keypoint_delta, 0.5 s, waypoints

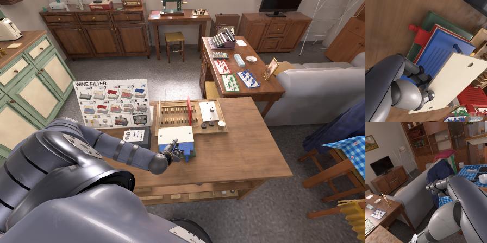R 575 217 -39, -17 48 86, 93 -22 30, 96, tips 15 -12 123, 21 106 124, 4 106 125, -13 107 122, -28 104 102. L -34 639 387, 36 14 92, 2 -99 15, 0, tips 15 -40 124, 24 -55 125, 6 -53 126, -10 -43 56, -22 -42 51. Base. Head 35 51. Camera 783, 0 77 63, 100 0 0

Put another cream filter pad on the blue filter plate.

R500500500 L499510501503504497501504497t502485494i498507497m499507497r500500500l500500500 B500500500
